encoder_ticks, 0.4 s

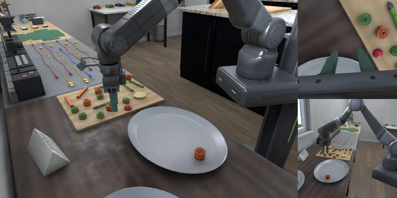R joints -20 57 65 0 58 22, 659 148 90, -1 0 -100, -4 -100 0, 41. Torso joints 452. Camera 631 793 461, -12 -87 -49, -99 15 -2
1822,2697,2786,2051,2711,2296,41,452

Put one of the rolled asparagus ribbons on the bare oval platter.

1886,2761,2673,2048,2755,2213,41,452
